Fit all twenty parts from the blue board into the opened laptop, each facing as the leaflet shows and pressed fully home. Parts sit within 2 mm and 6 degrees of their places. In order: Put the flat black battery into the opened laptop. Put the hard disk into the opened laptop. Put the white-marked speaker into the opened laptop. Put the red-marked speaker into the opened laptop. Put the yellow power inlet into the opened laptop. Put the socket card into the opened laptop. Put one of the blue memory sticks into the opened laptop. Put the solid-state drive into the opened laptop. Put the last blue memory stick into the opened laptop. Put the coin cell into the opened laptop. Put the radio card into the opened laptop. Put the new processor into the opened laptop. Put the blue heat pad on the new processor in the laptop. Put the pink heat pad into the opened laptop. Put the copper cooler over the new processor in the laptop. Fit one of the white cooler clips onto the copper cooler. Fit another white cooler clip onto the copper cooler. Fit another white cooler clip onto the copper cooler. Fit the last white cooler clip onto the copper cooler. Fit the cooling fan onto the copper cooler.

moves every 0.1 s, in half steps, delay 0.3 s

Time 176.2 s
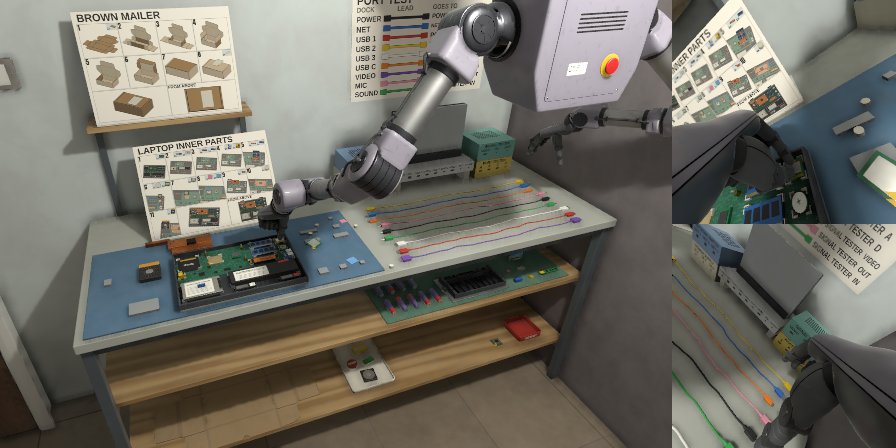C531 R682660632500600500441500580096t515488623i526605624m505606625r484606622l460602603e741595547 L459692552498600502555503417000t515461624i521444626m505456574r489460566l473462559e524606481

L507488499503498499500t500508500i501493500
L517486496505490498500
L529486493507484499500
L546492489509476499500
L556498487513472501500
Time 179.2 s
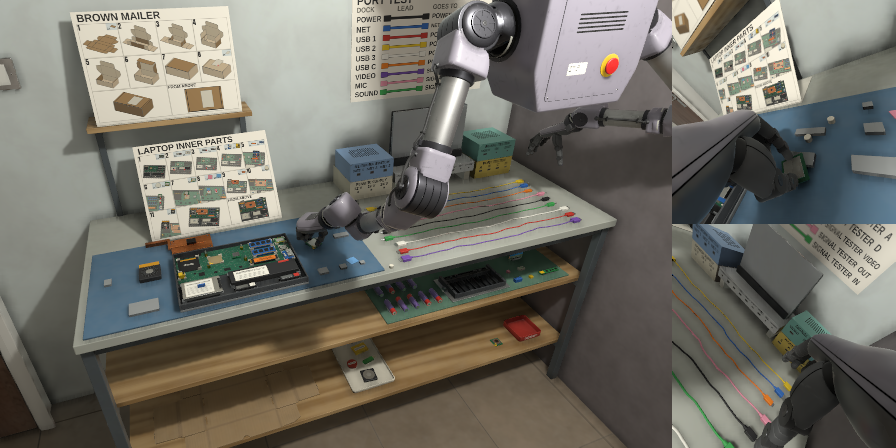C531 R682660632500600500441500580096t515488623i526605624m505606625r484606622l460602603e741595547 L484696552494597522585516450009t515470625i522437625m505456574r489460566l473462560e548614472

Lt500494500i500505500
hold
Lt500493500i499505500
Lt500493499i499507499
Lt500497500
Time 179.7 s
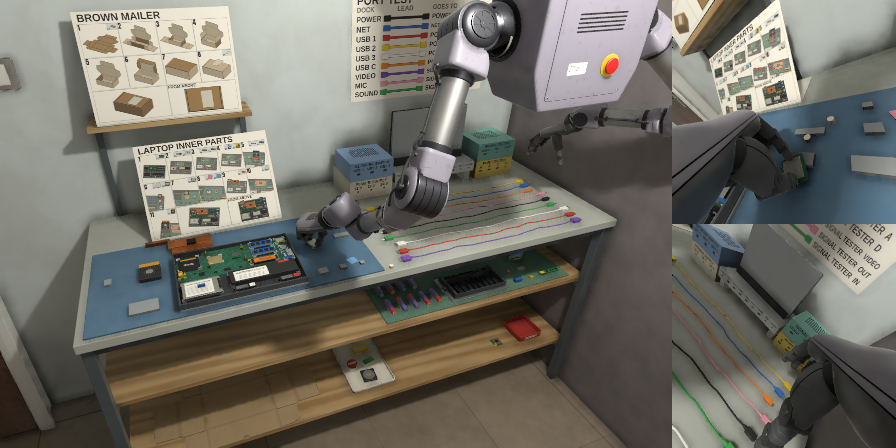C531 R682660632500600500441500580096t515488623i526605624m505606625r484606622l460602603e741595547 L485696552494597522585516450005t515468625i522439626m505456574r489460566l473462560e548614471

Lt501495499i500504499
Lt501490497i499508497m500500498r500500499l500500499
Lt502485495i499512495m500500497r500500497l500500497
Lt502483494i499514494m500500497
Lm500500497r500500497
Lm500500497r500500497l500500498
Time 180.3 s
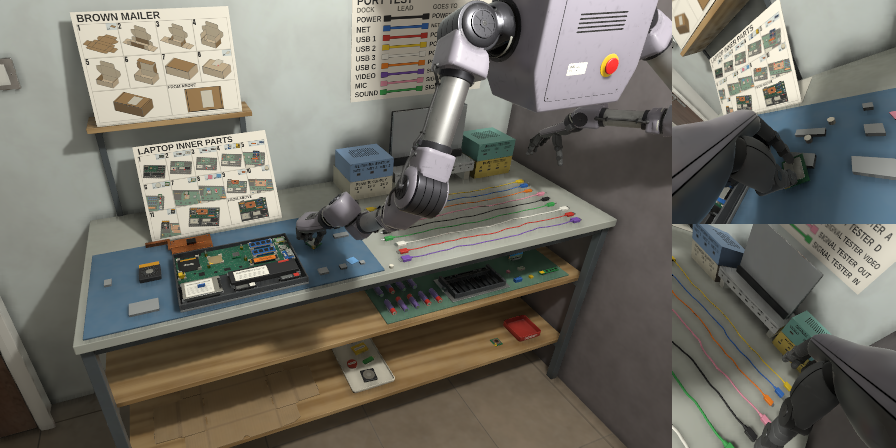C531 R682660632500600500441500580096t515488623i526605624m505606625r484606622l460602603e741595547 L484696552494597522585516450003t515466625i521442626m505456572r489460564l473462558e548614471

L500502500m500500497l500500498
L500498500m500500497r500500497l500500498
L500490500m500500497r500499497l500500498
L500480500
L500468500t502484495m500500497r500499497l500499498
L499460502
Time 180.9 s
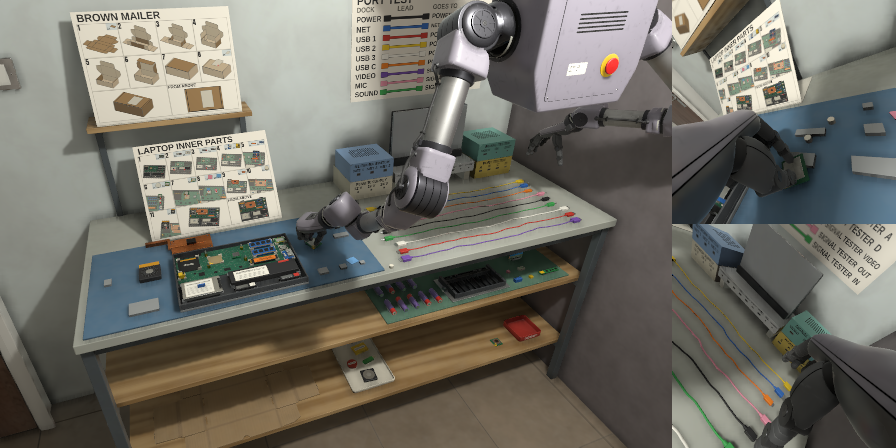C531 R682660632500600500441500580096t515488623i526605624m505606625r484606622l460602603e741595547 L485696552494597522585516450002t514466625i521441626m505456568r489460560l473462555e548613471

L500464500
L500474500m500499498r500499499l500499498
hold
hold
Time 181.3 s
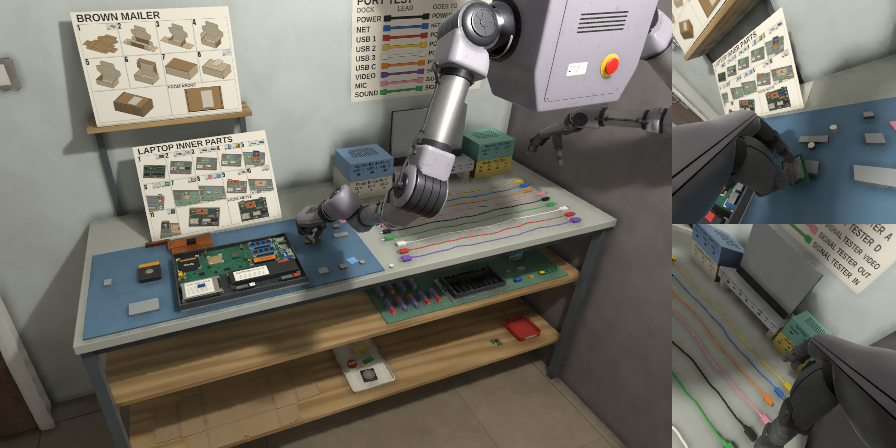C531 R682660632500600500441500580096t515488623i526605624m505606625r484606622l460602603e741595547 L484689552494597522585516450002t514466625i521441626m505456564r488458557l473461553e546610467

hold
B500504500
B500514500
B500529500
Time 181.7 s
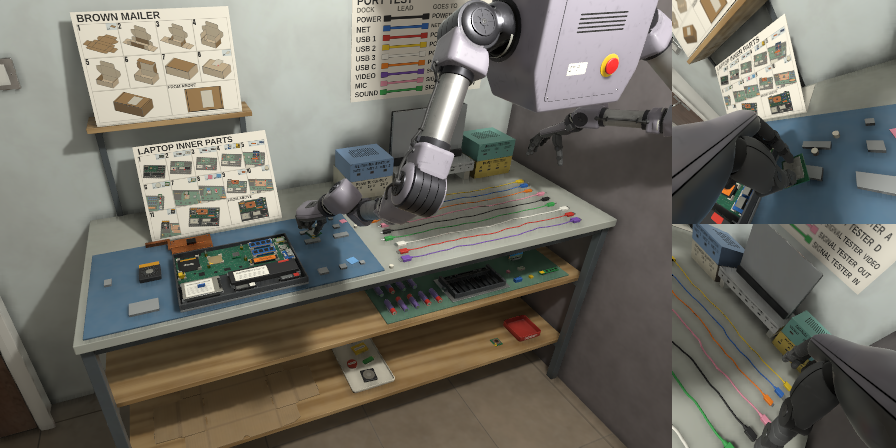C531 R682660632500600500441500580096t515488623i526605624m505606625r484606622l460602603e741595547 L485687552494597522585516450003t514466625i521441626m505455563r488458556l472461551e546610466

L494496498 B501544500
B501554500
B501558501
L500500500501500498500 B500558501
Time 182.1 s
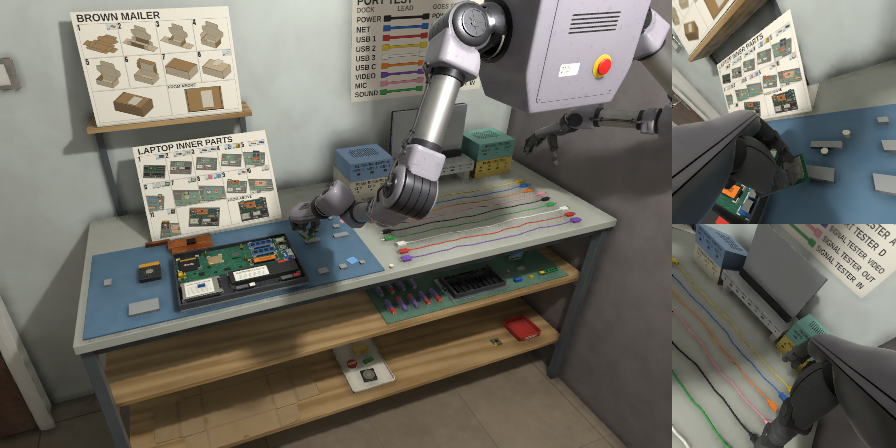C531 R672660628500600500441500580096t515488623i526605624m505606625r484606622l460602603e731595543 L475687548494597522585516450003t514466625i521441626m505455563r488458556l472461551e535610462

B500554500
B500544500
B501533500
B500518500
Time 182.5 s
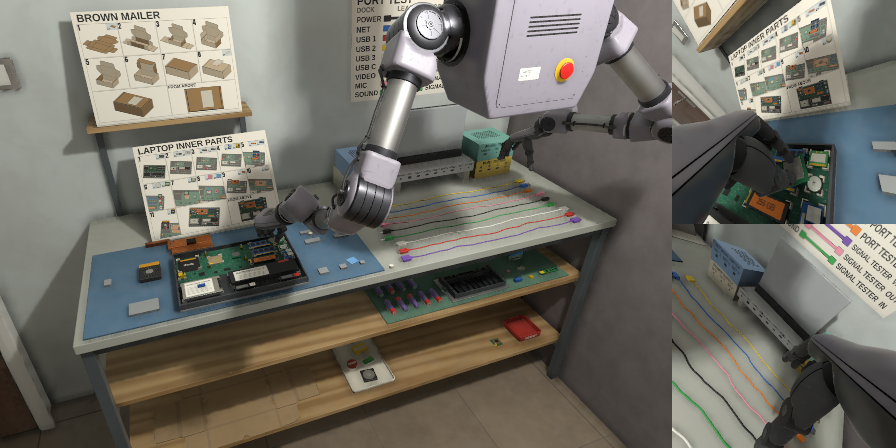C531 R648660619500600500440500580096t515488623i526605624m505606625r484606622l460602603e708595534 L451686538495597522585516450003t514466625i521441626m505455563r488458556l472461551e512609452

hold
hold
hold
hold
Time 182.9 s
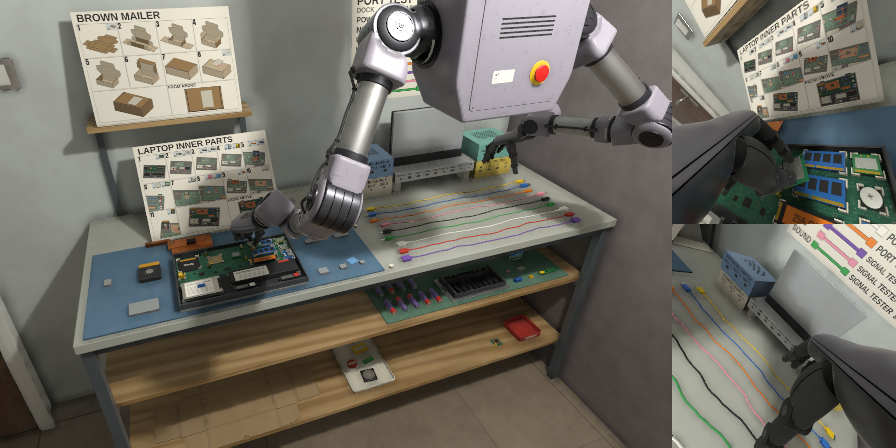C531 R639660615500600500440500580096t515488623i526605624m505606625r484606622l460602603e699595530 L442686535495597522585516450003t514466625i521441626m505455563r488458556l472461551e504609449

hold
hold
hold
hold
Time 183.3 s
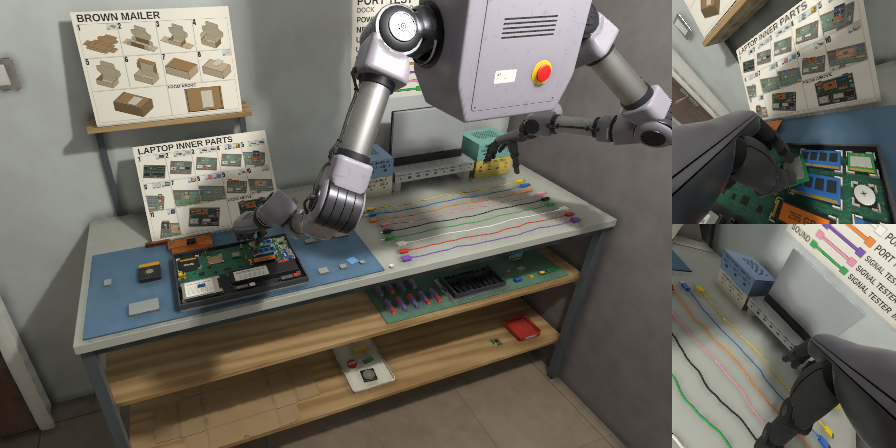C531 R640660616500600500440500580096t515488623i526605624m505606625r484606622l460602603e700595530 L443686535495597522585516450003t514466625i521441626m505455563r488458556l472461551e504609449

L490500498498504499500
L478500495494510498500
L459498489493518497500
L444498485489526495500
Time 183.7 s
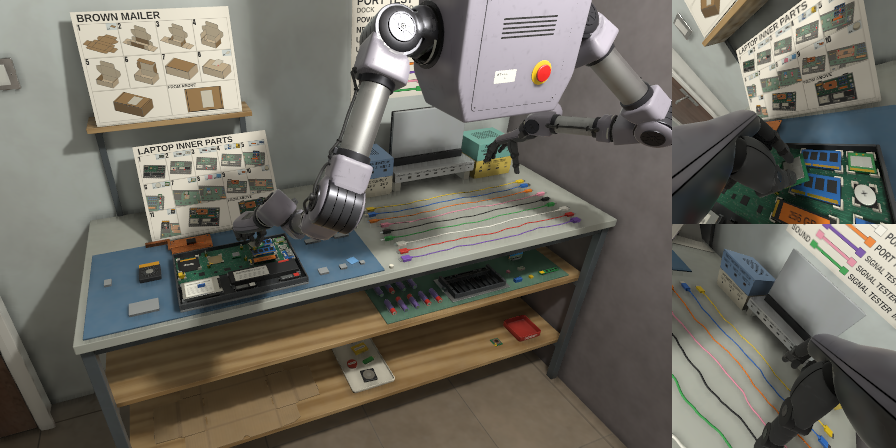C531 R640660616500600500440500580096t515488623i526605624m505606625r484606622l460602603e699595530 L442687535495598522585515449003t514466625i521441626m505455563r488458556l472461551e503609449

L434498482486530496500
L433498484486532496500
L431498484486534496500
L432500482486532496500
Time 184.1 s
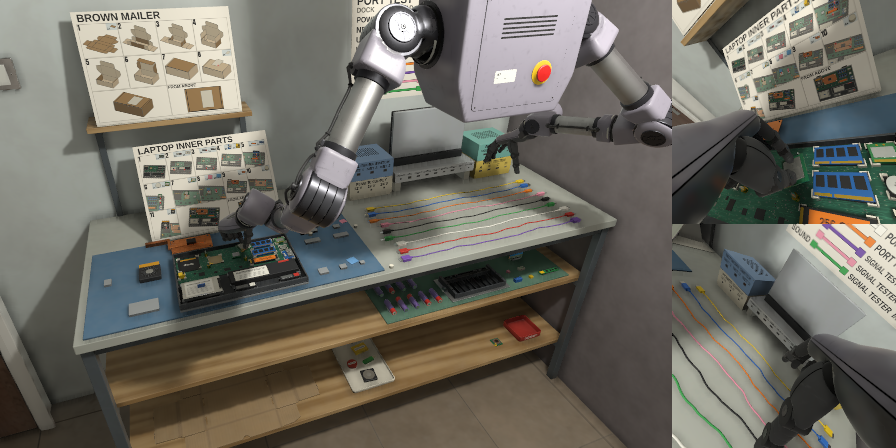C531 R640660616500600500440500580096t515488623i526605624m505606625r484606622l460602603e699595530 L432687532501599515575509434003t514466625i521441626m505455563r488458556l472461551e491604450

L444504485488528497500
L456510490491522496500
L475514493493514497500
L488512497496506498500
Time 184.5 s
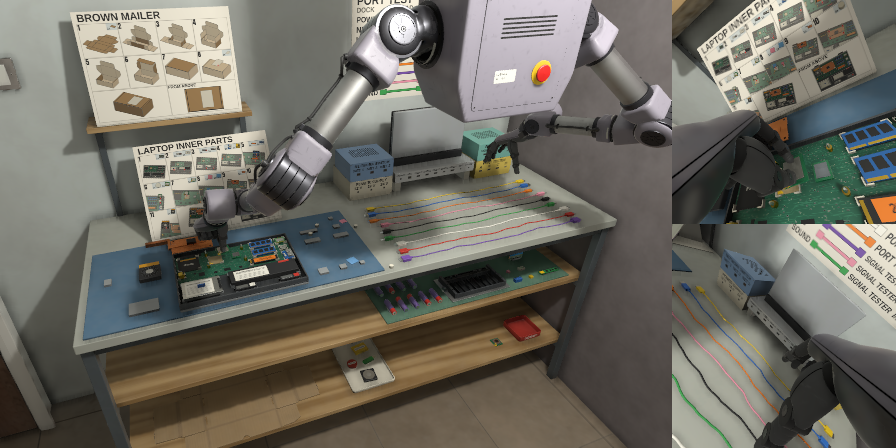C531 R640660616500600500440500580096t515488623i526605624m505606625r484606622l460602603e699595530 L418687528506600505558500418003t514466625i521441626m505455563r488458556l472461551e478597455

hold
hold
hold
hold
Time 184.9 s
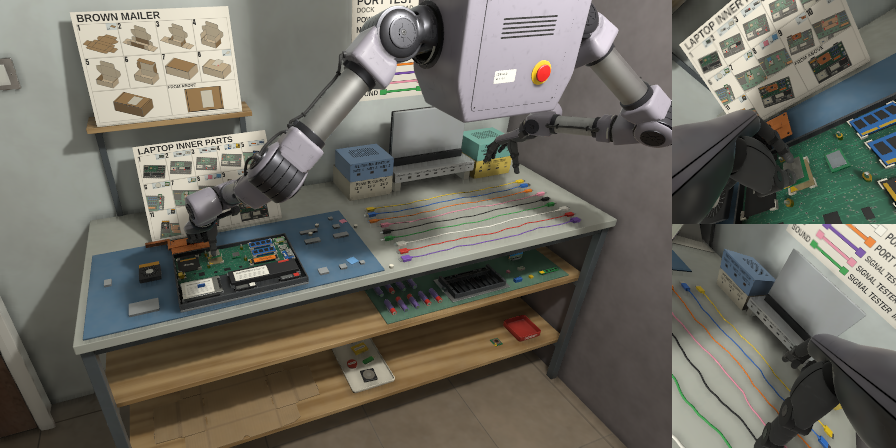C531 R640660616500600500440500580096t515488623i526605624m505606625r484606622l460602603e699595530 L414689527508600501552497415003t514466625i521441626m505455563r488458556l472461551e475598460

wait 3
L500506500500502500500t502486496i499512496l500499500
L502510501502502501500t502488496i499511496
L502512501503502503500t502489497i499510497
L502514501
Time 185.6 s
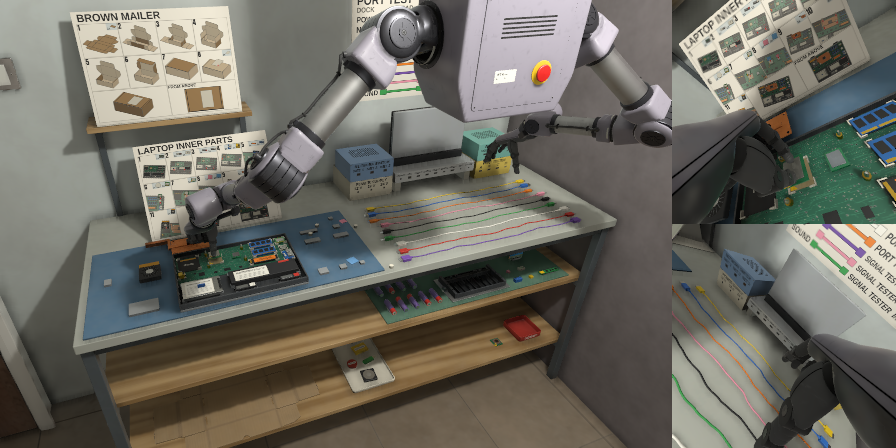C531 R640660616500600500440500580096t515488623i526605624m505606625r484606622l460602603e699595530 L414689527508600501552497415003t514466625i521441626m505455563r488458556l472461551e475598460

L502514501502502501500t501491497i499509496m500500501
L500510500i499509497r500500501l500500501
L498508499l500501501
L500506500t502491498m500501501r500500502
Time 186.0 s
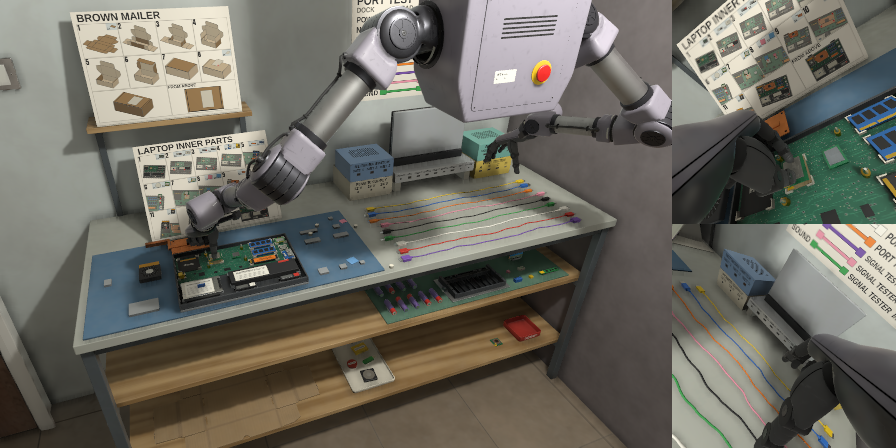C531 R640660616500600500440500580096t515488623i526605624m505606625r484606622l460602603e699595530 L415692527506600503551499414002t514465625i521441626m505455563r488458556l472460551e476600462

Ll500501501
Li500507498m500501501
Lm500500501
Lr500501501
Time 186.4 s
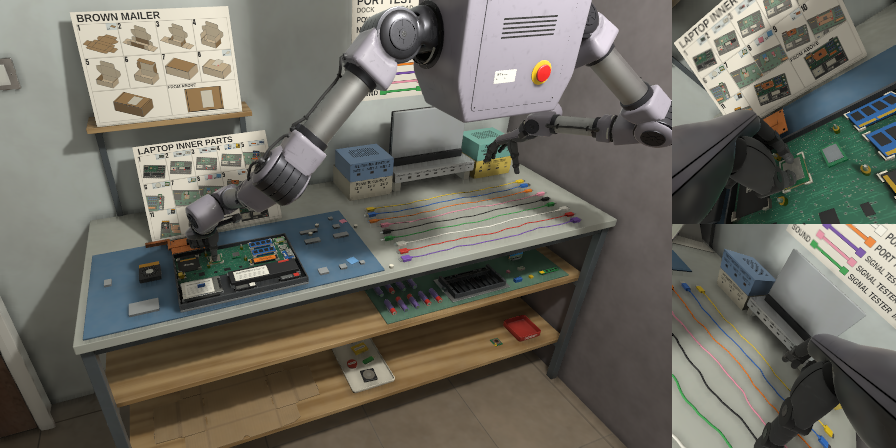C531 R640660616500600500440500580096t515488623i526605624m505606625r484606622l460602603e699595530 L414693527506600503551499414003t514466625i521442626m505456564r488458557l472461552e476601462

Lm500500501
Ll500500501
Lt502491497
Lt502494498i500504498m500500502r500500502l500501502
Lt501499499i500499499m500500506r500501505l500501504
Lt501502499i500496499m500500506r500501506l500501505
Lt501503500i500496500m500500506r500501505l500501505
Lt501503500m500500504
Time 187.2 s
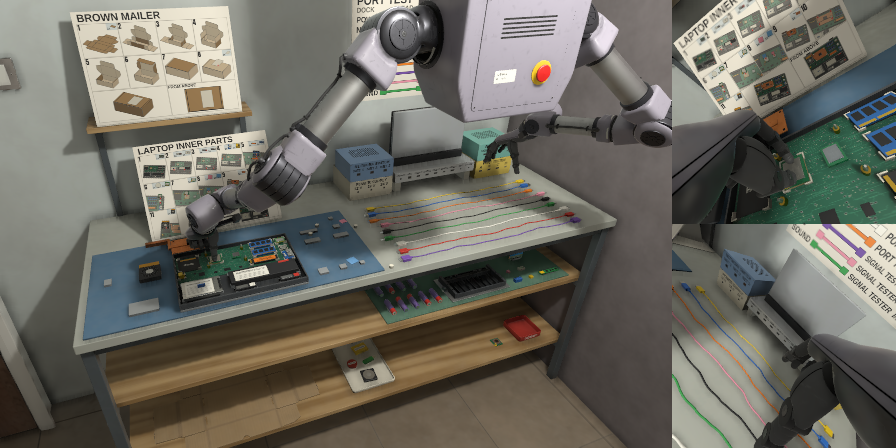C531 R640660616500600500440500580096t515488623i526605624m505606625r484606622l460602603e699595530 L414693527506600503550499414003t514467625i521442626m505456568r488459561l473462555e476601462

Lt501503500
Lt501503500
L501498498
L501496498
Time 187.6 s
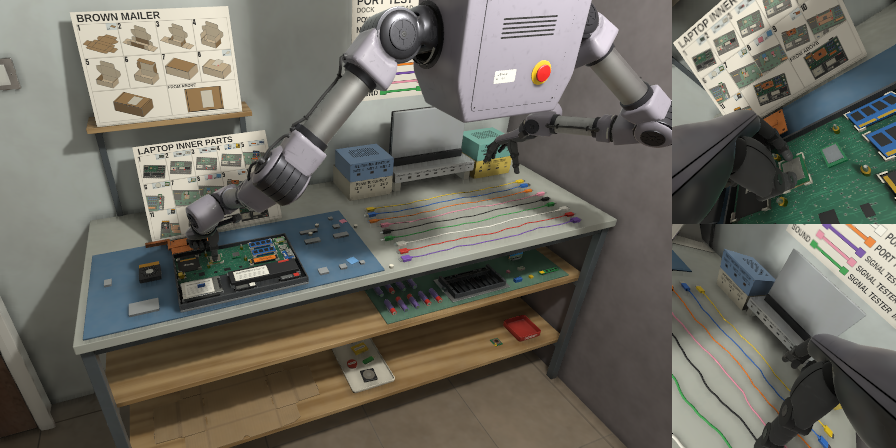C531 R640660616500600500440500580096t515488623i526605624m505606625r484606622l460602603e699595530 L414693527506600503550499414006t515468624i522438626m505456574r489460566l473463560e476601463

L500492500
L502488501t499500500
L506484501499502502500
L525482502499510502500
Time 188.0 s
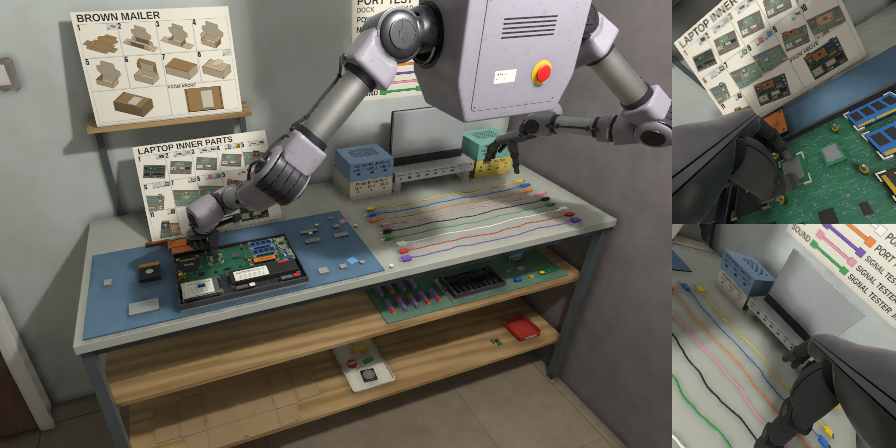C531 R640660616500600500440500580096t515488623i526605624m505606625r484606622l460602603e699595530 L415693527506600503551499414009t516470624i522438626m505456574r489460566l473463560e476600462

L546482504499518502500t500499500
L571490507500526500500
L588496507502532501500
L594498510502534501500
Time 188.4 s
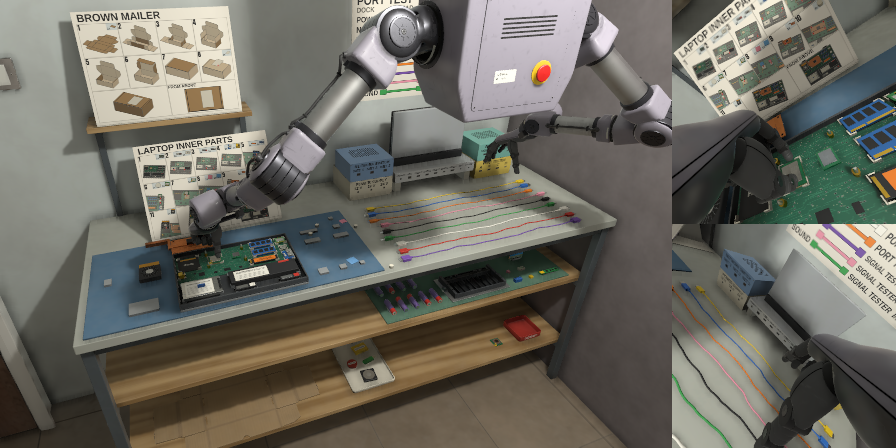C531 R640660616500600500440500580096t515488623i526605624m505606625r484606622l460602603e699595530 L420689528505600502545499411008t515470624i522438626m505456574r489460566l473463560e476597457

L598500509502536501500
L598500509502536501500
L596500509500536500500
L598500509500536500500
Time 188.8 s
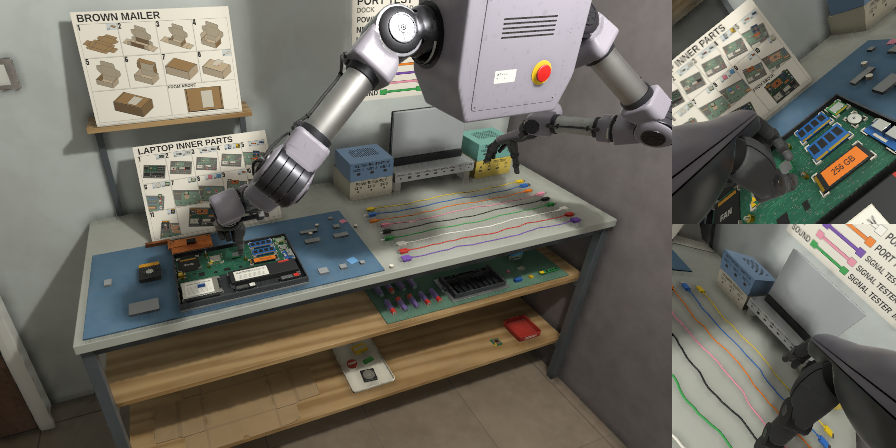C531 R640660616500600500440500580096t515488623i526605624m505606625r484606622l460602603e699595530 L439688529504600501521501402008t515470624i522438626m505456574r489460566l473463560e480595450

L596500510500536500500
L596500509500536500500
L598500509502536501500
L596500509502536501500
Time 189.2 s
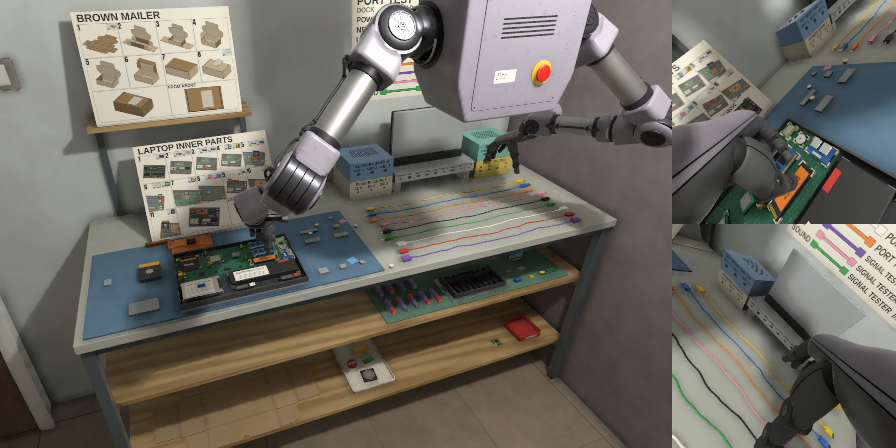C531 R640660616500600500440500580096t515488623i526605624m505606625r484606622l460602603e699595530 L460688531503600500495501400008t515470624i522438626m505456574r489460566l473463560e487598446

L598500509499536502500
L596500510499536502500
L596502510500536500500
L594500510500534500500
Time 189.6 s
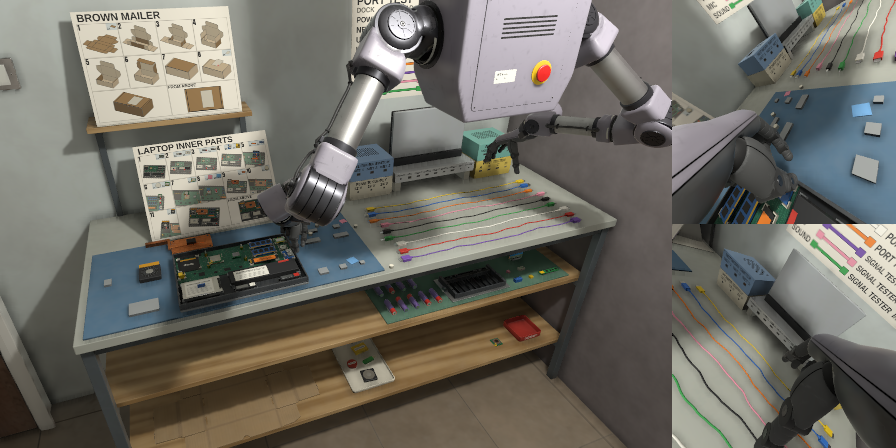C531 R640660616500600500440500580096t515488623i526605624m505606625r484606622l460602603e699595530 L481688533501600500469501405008t515470624i522438626m505456574r489460566l473463560e499603444

L594500510500534500500
L583504509498530499500
L569508508498526499500
L544510504499518502500
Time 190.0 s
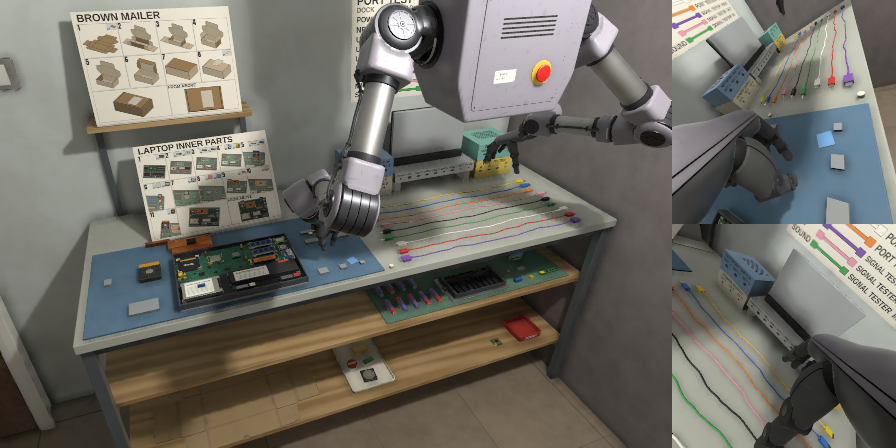C531 R640660616500600500440500580096t515488623i526605624m505606625r484606622l460602603e699595530 L501688535500600500445500416008t515470624i522438626m505456574r489460566l473463560e516611447

L521510502
L506506501498502499500
hold
hold
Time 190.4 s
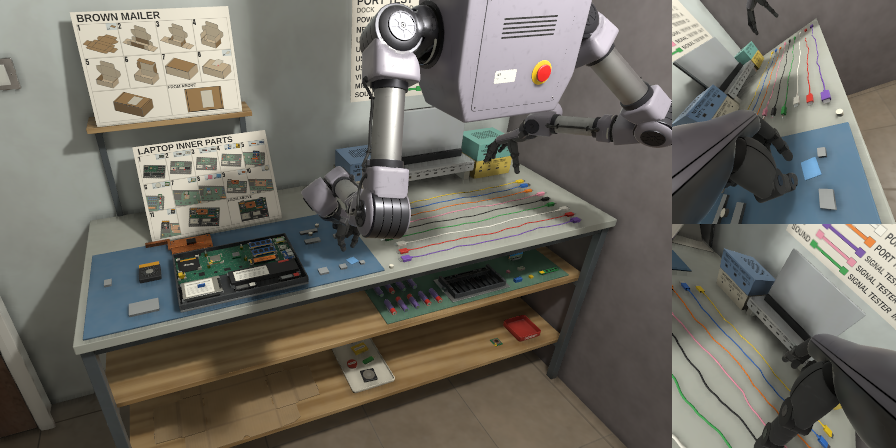C531 R640660616500600500440500580096t515488623i526605624m505606625r484606622l460602603e699595530 L512690536499600500434499424008t515470624i522438626m505456574r489460566l473463560e528616452

hold
hold
hold
hold
L504510495
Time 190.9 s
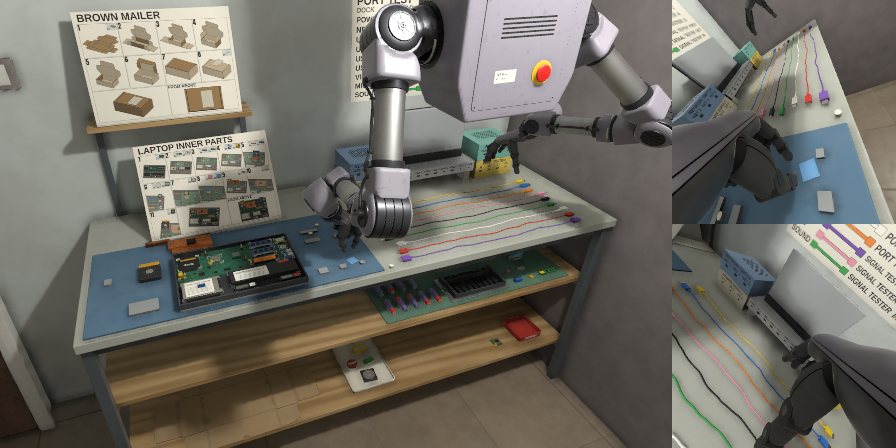C531 R640660616500600500440500580096t515488623i526605624m505606625r484606622l460602603e699595530 L512690536499600499434499425008t515470624i522438626m505456574r489460566l473463560e528616452

L510518491
L513524490
L510526491
L506524496
L503518499
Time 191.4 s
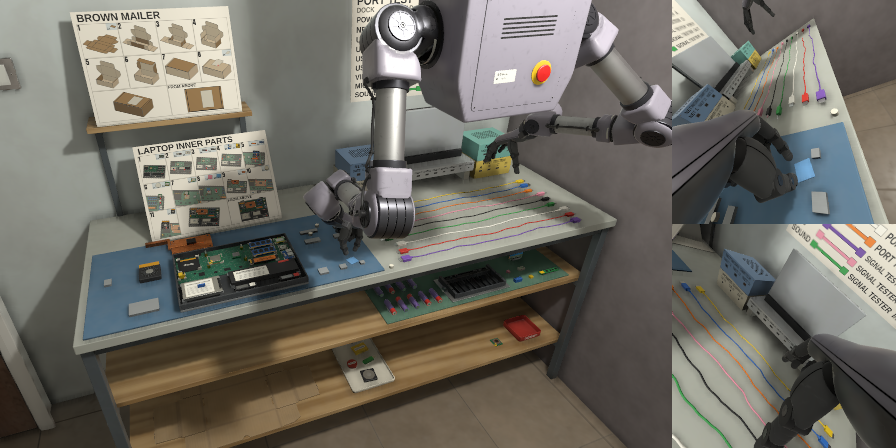C531 R640660616500600500440500580096t515488623i526605624m505606625r484606622l460602603e699595530 L513694534500600499434499425008t515470624i522438626m505456574r489460566l473463560e530616452

L500512500
L500510500
hold
Li500499500
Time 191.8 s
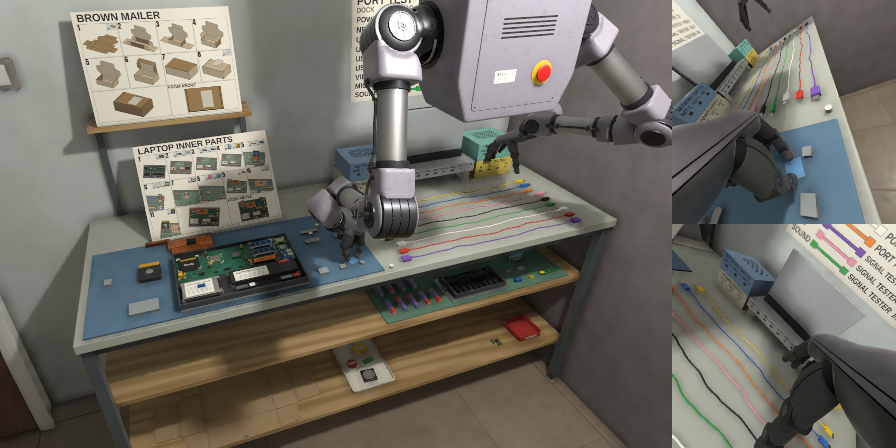C531 R640660616500600500440500580096t515488623i526605624m505606625r484606622l460602603e699595530 L514698534499600499434499425008t515470624i522438626m505456574r489460566l473463560e531617453

Lt500499500i500501500
Lt500495500i499504500
hold
Lt500495500i499505500
Lt500495500i499506500
Lt500499500i499507500
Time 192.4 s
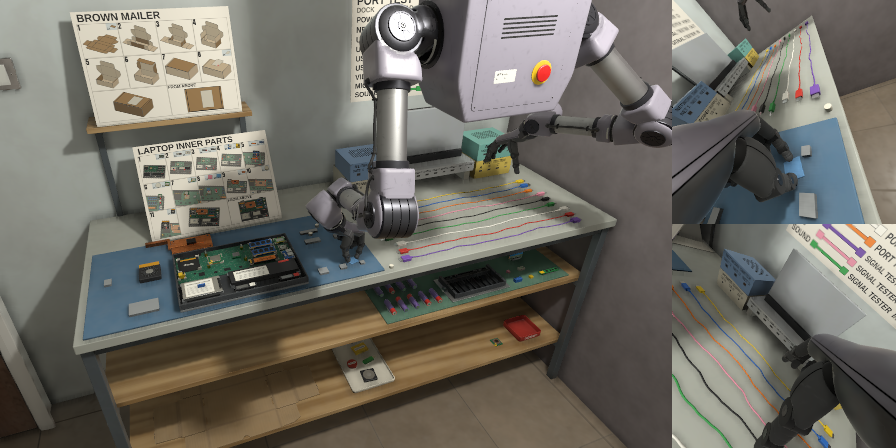C531 R640660616500600500440500580096t515488623i526605624m505606625r484606622l460602603e699595530 L514698534500600499434499425005t515467625i522440626m505456574r489460566l473463560e531617454

Li499508499
Lt501495499
Lt501490497i499510496m500500498r500500499l500500499
Lt502485496i499514494m500500497r500500497l500500497
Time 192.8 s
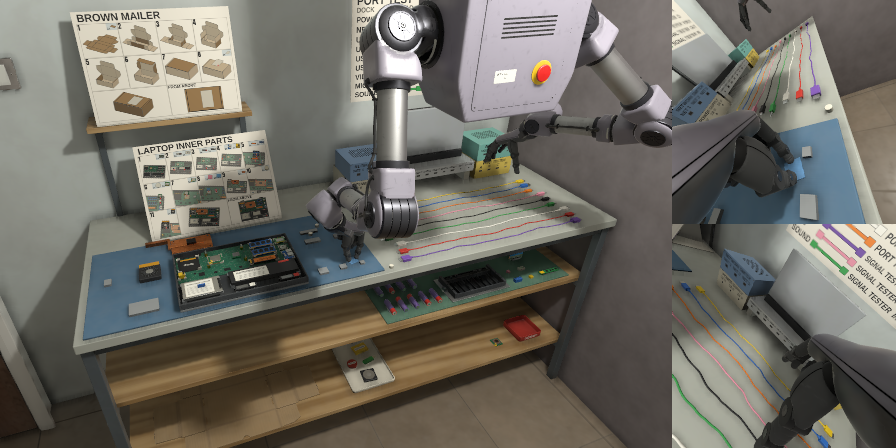C531 R640660616500600500440500580096t515488623i526605624m505606625r484606622l460602603e699595530 L514698534500600500434500425003t514467625i521443627m505456574r489460566l473463560e531617454

Lt502483495i499515493m500500497
Lm500500497r500500497
L499502497m500500497r500500497l500500498
L499498497m500500497l500500498
L499488497m500500497r500500497l500500498
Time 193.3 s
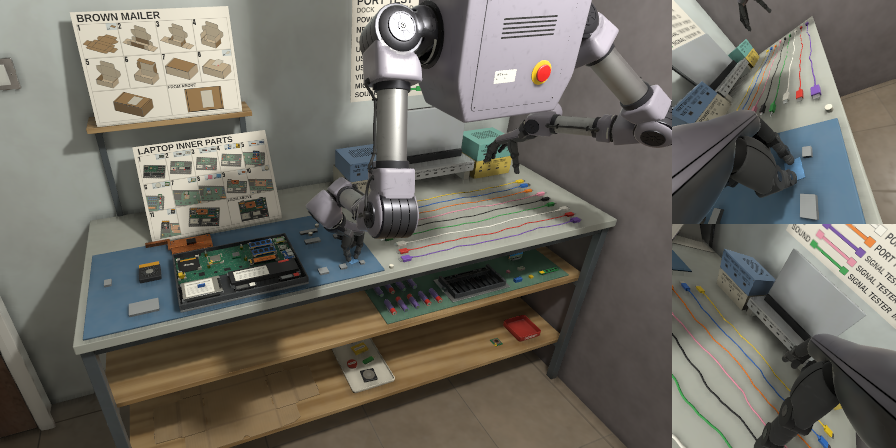C531 R640660616500600500440500580096t515488623i526605624m505606625r484606622l460602603e699595530 L514698534500600500434500425002t515466625i521443626m505456571r489460563l473463557e531617454

L499478497m500500497r500499497l500500498
L499466497
L500458500m500500497r500499498l500499498
L500462500
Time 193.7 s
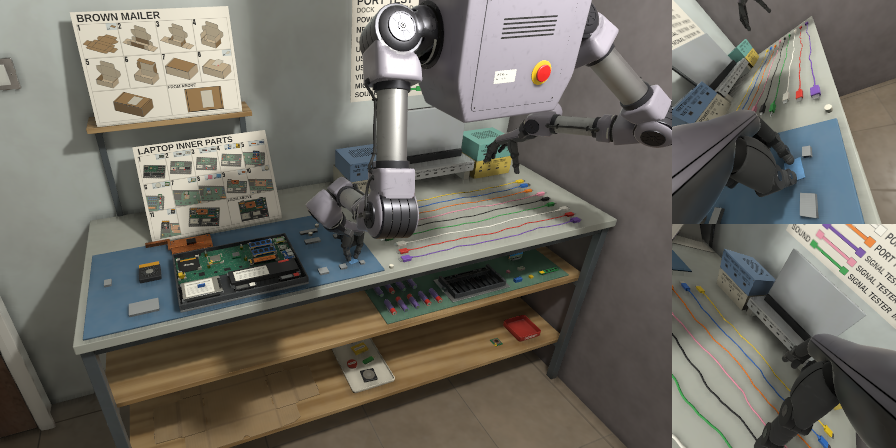C531 R640660616500600500440500580096t515488623i526605624m505606625r484606622l460602603e699595530 L514696534500600499434499425002t515466625i521443626m505456568r489460560l473463555e531616452

L500472500m500500497r500499498l500499498
L500486500
hold
Lm500499499r500499500l500499499
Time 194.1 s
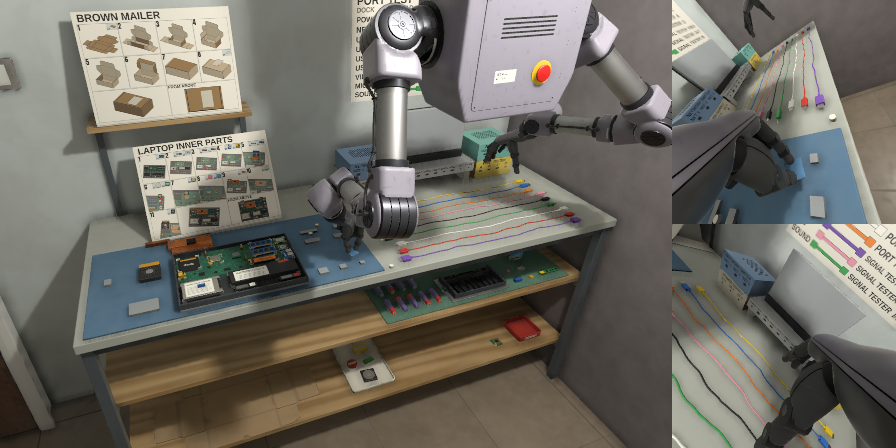C531 R640660616500600500440500580096t515488623i526605624m505606625r484606622l460602603e699595530 L514688534499600499434499425002t514466625i521443626m505456564r488459557l473462553e530614449

hold
L497500501500498500500
L485500500500494500500
L466500498500488500500
L439500496500478500500
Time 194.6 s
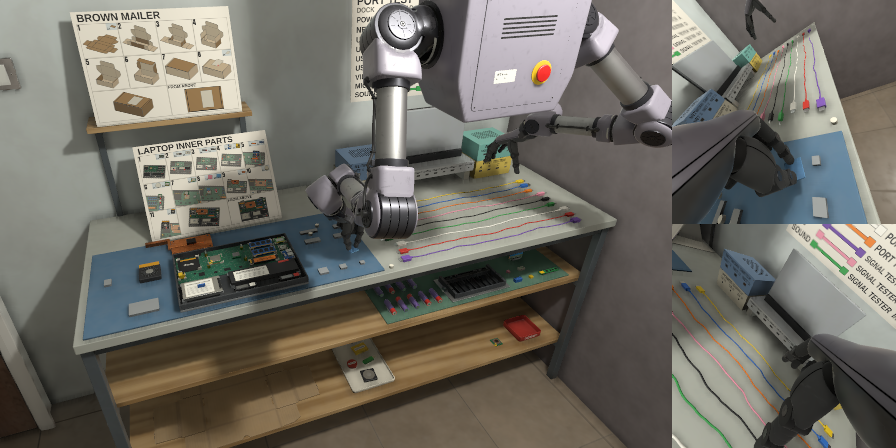C531 R640660616500600500440500580096t515488623i526605624m505606625r484606622l460602603e699595530 L514687534499600499434499425002t514466625i521443626m505455562r488457556l472461551e530614449

L418500493501470498500
L405500492501466498500
L401500492502464501500
L401500492502464501500
